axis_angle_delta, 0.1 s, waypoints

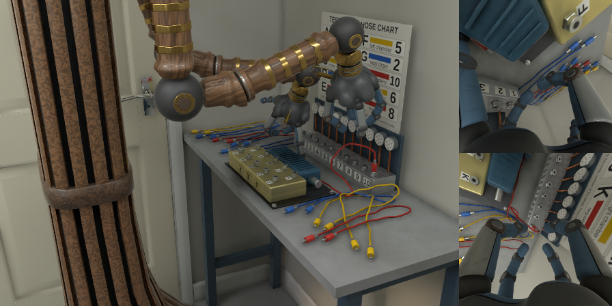R 589 -198 1059, 36 25 -90, 89 -39 25, 52, tips 0 -35 179, 36 0 179, 0 36 179, -36 0 179. L 557 167 916, -4 52 -85, -100 -6 0, 17, tips 0 18 162, 148 0 156, 0 -19 163, -146 0 157. Camera -202 -1204 1485, 35 86 -38, 92 -39 -3

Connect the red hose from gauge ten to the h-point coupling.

right position: -1.7 0.1 1.0; rotation: 0.32 -0.54 0.78 9.1; gripper: 5.2; thumb: 0.0 0.0 0.0; index: 0.0 0.0 0.0; middle: 0.0 -0.1 0.0; ring: 0.0 0.0 0.1
left position: 0.0 0.5 0.0; rotation: 0.91 0.27 -0.32 0.4; gripper: 1.8; thumb: 0.0 0.0 0.0; index: -0.4 0.1 0.3; middle: 0.0 0.0 0.0
